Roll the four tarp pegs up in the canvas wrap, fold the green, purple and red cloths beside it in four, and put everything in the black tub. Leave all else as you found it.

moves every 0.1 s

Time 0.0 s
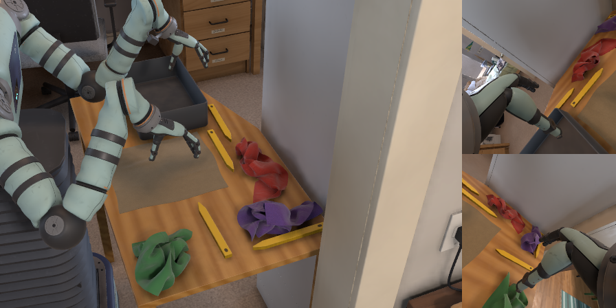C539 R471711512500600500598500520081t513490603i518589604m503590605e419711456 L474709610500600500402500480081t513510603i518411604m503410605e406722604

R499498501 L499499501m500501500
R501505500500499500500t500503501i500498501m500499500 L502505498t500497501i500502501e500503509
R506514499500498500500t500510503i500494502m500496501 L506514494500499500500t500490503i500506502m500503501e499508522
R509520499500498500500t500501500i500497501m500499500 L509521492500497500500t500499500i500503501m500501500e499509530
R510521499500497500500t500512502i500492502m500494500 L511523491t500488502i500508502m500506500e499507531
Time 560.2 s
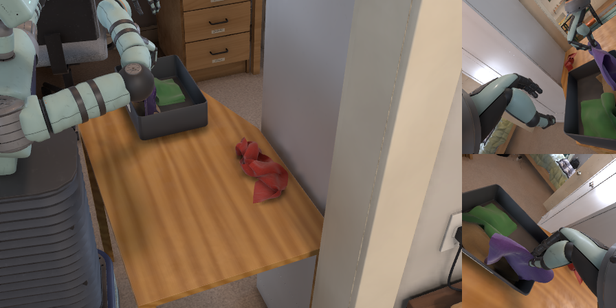C539 R439720625484599494593517533000t511530606i518541605m504543606e446685549 L437704686529594481422535551050t512492604i518430605m503430605e340698703

R492500496
R493502496500500501500
R494503497
R496505498499500502500
R498506499
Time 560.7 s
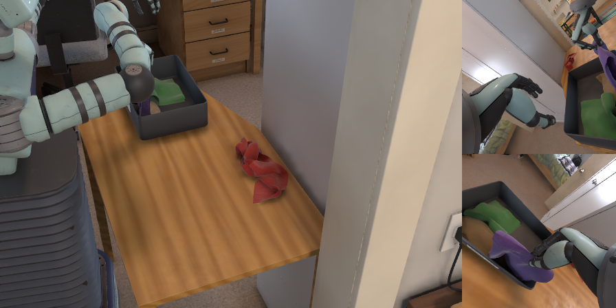C539 R436723624482598493592520533000t511530606i518541605m504543606e446686549 L437704686529594481422535551050t512492604i518430605m503430605e340698703

R500506499
R502506499500500501500
R503506500
R506506501500500502500
R509506502499500503500
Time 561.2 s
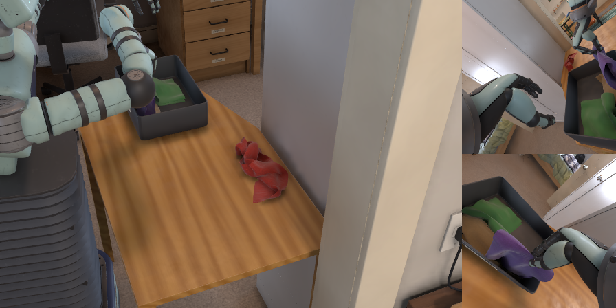C539 R439727625479597492592522533000t511530606i518541605m504543606e446690549 L437704686529594481422535551050t512492604i518430605m503430605e340698703

R512506503499500503500
R513505504499500503500
R512505504
R512505503500500502500
R512505503500500502500
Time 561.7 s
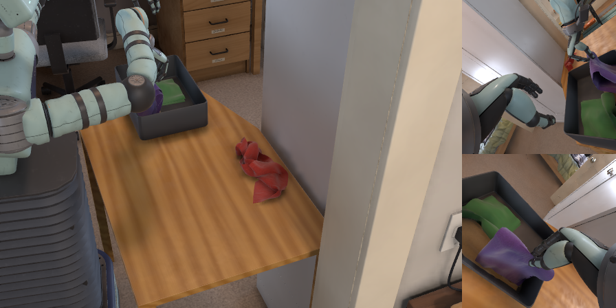C539 R446731628474596491590528532000t511530606i518541605m504543606e445694550 L437704686529594481421535551050t512492604i518430605m503430605e340698703

R511505503499500502500e496511506
R511505503499500502500
R511506503
R511506503500500501500
R511507503
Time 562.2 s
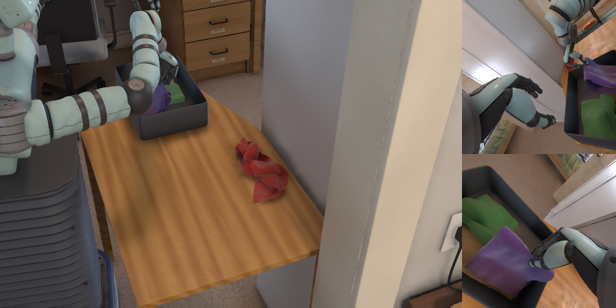C539 R452735630471595489589531532000t511530606i518541605m504543606e444698553 L437704686529594481421535551050t512492604i518430605m503430605e340698703

R511508503
R511509504
R510510504500500501500
R510510503
R509509502
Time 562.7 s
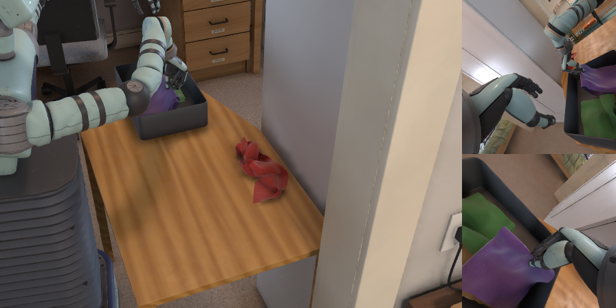C539 R459741633469594488589533532000t511530606i518541605m504543606e441701556 L437704686529594481421535551050t512492604i518430605m503430605e340698703

R509509502501500498500
R508509502
R507509502501500498500
R507510501501500498500e497501504
R506509501501500498500e498497503
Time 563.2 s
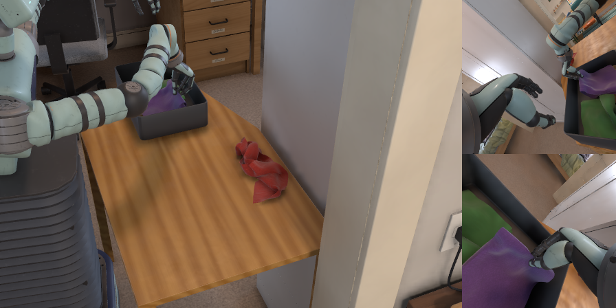C539 R464747635472595489590530532000t511530606i518541605m504543606e440703557 L437704686529594481421535551050t512492604i518430605m503430605e340698703

R504504500e498497503
Re499499502
R499498498
hold
hold
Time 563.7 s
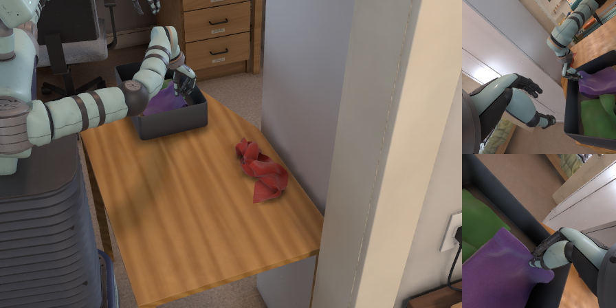C539 R465748635473596490590529532000t511530606i518541605m504543606e440703557 L437704686529594481421535551050t512492604i518430605m503430605e340698703

R500501499501500498500
R501504500502500496500
R502505500502500495500
R502505499502500495500
R502505499502500495500
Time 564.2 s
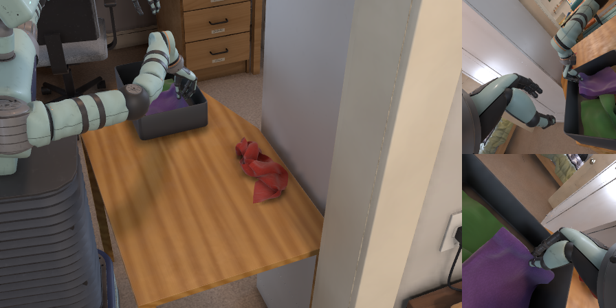C539 R466751635480598493592521533000t511530606i518541605m504543606e441704556 L437704686529594481421535551050t512492604i518430605m503430605e340698703

R502505500502500495500
hold
R499499499500500499500
hold
hold
hold
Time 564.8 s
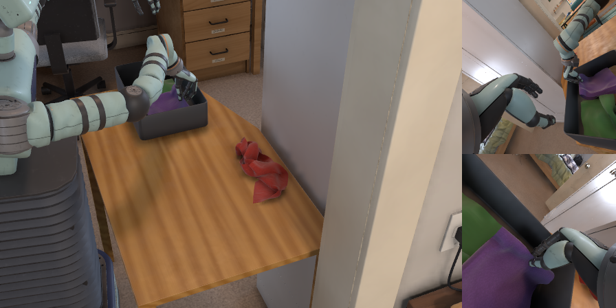C539 R467753636484598494593517533000t511530606i518541605m504543606e441705556 L437704686529594481422535551050t512492604i518430605m503430605e340698703

hold
R499497498501500499500t503525490i498486493m500492496
R499496498501500497500t502517494i499493496m500496497
R499496498501500497500t502503498i500507501m500505499
R499495498501500497500t502504499i500503500m501502499
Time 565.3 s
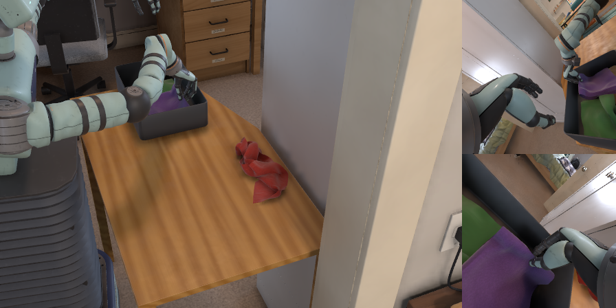C539 R467752636487599495593514534001t511530605i518544605m503544605e441705555 L437704686529594481422535551050t512492604i518430605m503430605e340698703

R499494498501500497500t502497499i499508500m501507500
R499493499501500497500t501499499i499504499m500504500
R499492499t501493499i500508499m500508500
R500491499501500498500t500497500i500502500m500502500
R501490499t500493500i500506500m500506500
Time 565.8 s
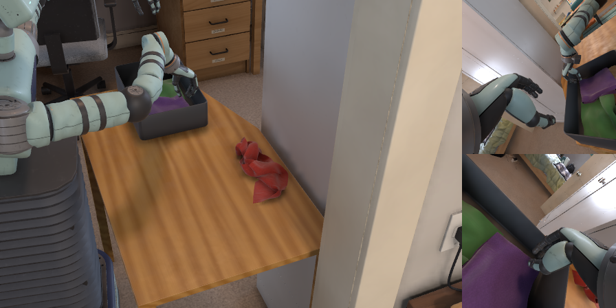C539 R467749636491600497594509534013t513527604i518553605m504553605e442704554 L437704686529594481422535551050t512492604i518430605m503430605e340698703

R501489499500500498500t499496500i500503500m500503500
R501488499t500492500i500507500m500508500
R500488499501500499500t500497500i500503500m500503500
R500486498501500498500t500494500i500505500m500505500
R499484496501500498500t500497500i500503500m500502500
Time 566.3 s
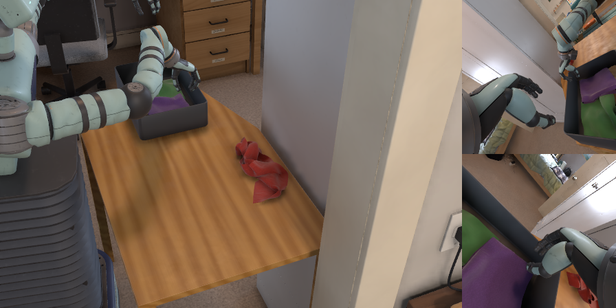C539 R468744636494600497594507534026t513520604i518558605m504559605e443701553 L437704686529594481422535551050t512492604i518430605m503430605e340698703

R498482494501500498500t500496500i500504500m500504500
R499480492501500498500
R499479490501500498500t500497500i500503500m500503500
R498478489501500498500t500497500m500502500
R498475488501500498500t500497500i500503500m500503500
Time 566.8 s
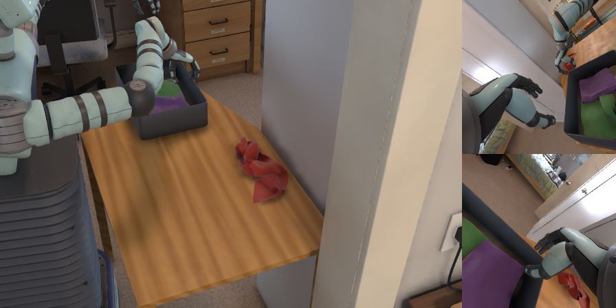C539 R468733632498600499594502534036t513515604i518564605m503564605e446697549 L437704686529594481422535551050t512492604i518430605m503430605e340698703

R499475488500501498500m500502500
R499484492
R498494496500500499500
hold
hold
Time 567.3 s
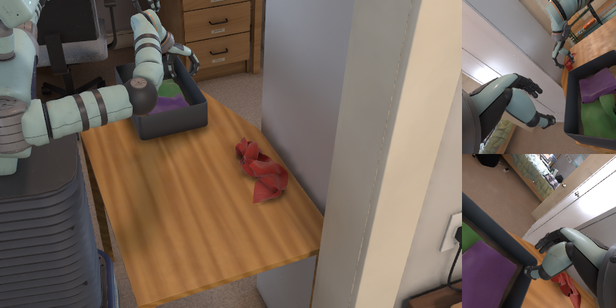C539 R468727629501600500594499533040t512513604i518566605m503566605e448694546 L437704686529594481421535551050t512492604i518430605m503430605e340698703

R505499480501501497500t500498500i500501500m500501500
R510500460502502494500t500497500i500502500m500502500
R513502452502502493500m500502500 L499498497
R513502454502502493500t500498500i500502500m500502500
R513503456502502493500t500498500i500502500m500502500
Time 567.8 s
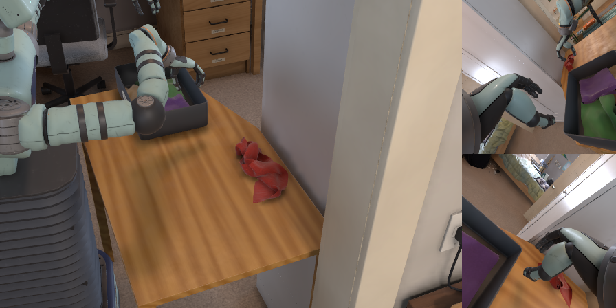C539 R473728614509600503595490531044t512511604i518567605m503568605e454696528 L437704686529594481422535551050t512492604i518430605m503430605e340698703

R513504458502503492500t500498500i500503500m500502500
R513505459502503492500t500498500m500502500
R513506460502502493500t500498500m500502500e500506460
R513506461502502493500t500498500i500502500m500502500
R514507462501502493500m500502500
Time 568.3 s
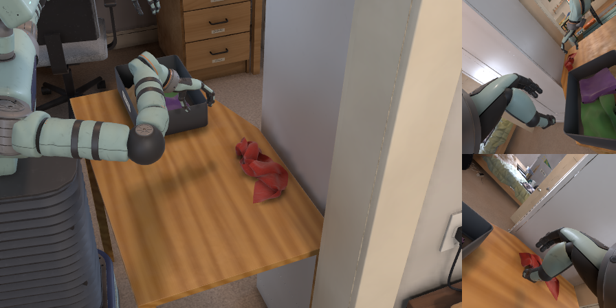C539 R482731590525596507593474526050t512508604i518571605m503571605e455700505 L437704686529594481422535551050t512492604i518430605m503430605e340698703

R514508463501502493500t501498500i500502500m500502500
R514510464502502493500
R515512466502502493500t500498500i500502500m500502500
R516513466501502493500t500498500e489506470
R516514467501503493500t500498500i500502500m500502500e488505472
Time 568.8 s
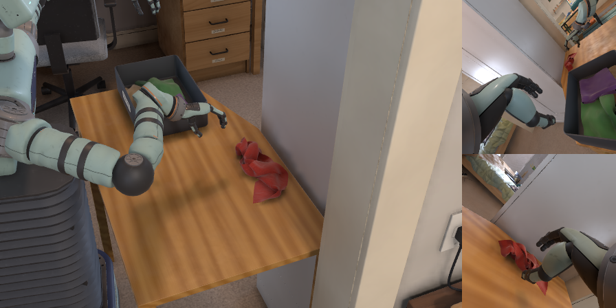C539 R491737571538592509589461522055t513506604i518573605m503573605e450705486 L437704686529594481422535551050t512492604i518430605m503430605e340698703

R515515469502502493500t500498500e488507475
R516516470502502493500t500498500i500502500m500502500e488508477
R515516472502502493500e488508481
R509509482
hold
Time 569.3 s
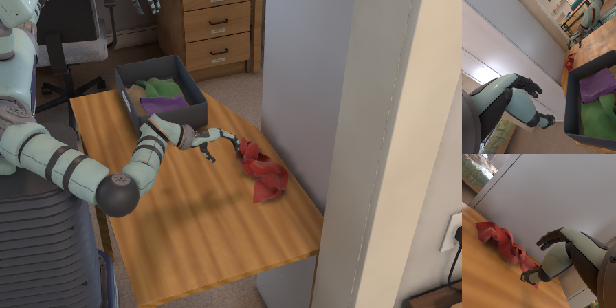C539 R499745557549587510585450518059t513504604i518576605m503575605e443708475 L437704686529594481421535551050t512492604i518430605m503430605e340698703

hold
hold
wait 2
R500499499
hold
hold
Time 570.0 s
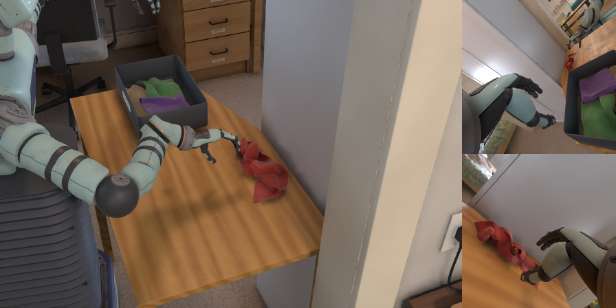C539 R500746557549587510585450518059t513504604i518576605m503576605e443708475 L437704686529594481422535551050t512492604i518430605m503430605e340698703

hold
L499499499
L502501501498498501500e503504500
L506506504495495502500e509508501
L511512505492493503500e512513501
L519520506489490504500e517523500
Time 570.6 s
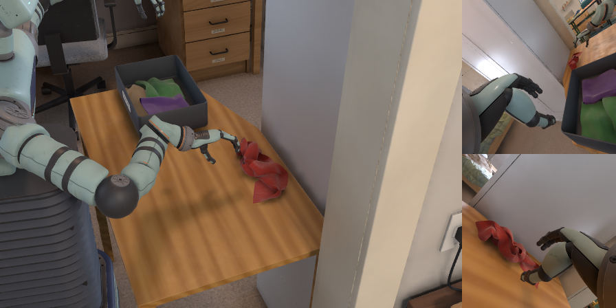C539 R499746557549587510585450518059t513504604i518576605m503576605e443709475 L441709688527593474416536541050t512492604i518430605m503430605e343702703

R501497500500500499500 L527524503486488506500e524525499
R499499499 L533531495483488508500e532529497
L542535485483489510500e541530494
L551536471483491511500e551528490
L558535455485492512500e559524485
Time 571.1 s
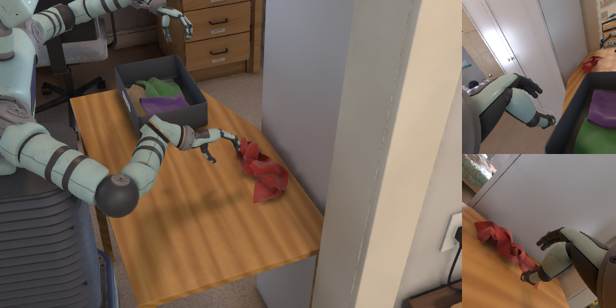C539 R500746557549586510585450518059t513504604i518576605m503576605e443708475 L464728680517585450405527514050t512492604i518430605m503430605e362717700

L562531440489494513500e566516480
L562523428493496513500e570506474
L558516419497498512500e570496469
L551508415503499510500e567487464
L543502417507499506500e561480461
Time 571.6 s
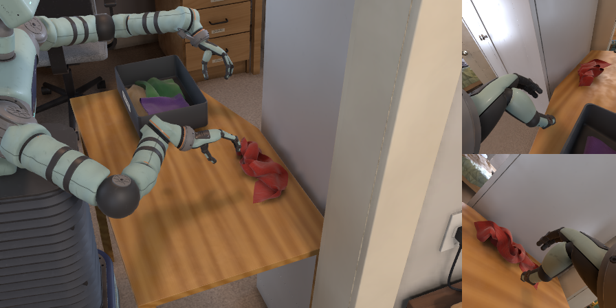C539 R500746557549586510585450518059t513504604i518576605m503576605e443708475 L495739639500584446400505508050t512492604i518430605m503430605e398718686

L535496422510499503500e554474460
L528492432512498500500e545470461
L523489445512498498500e536471463
L517487457511498496500e527473468
L512489468510499496500e519479474
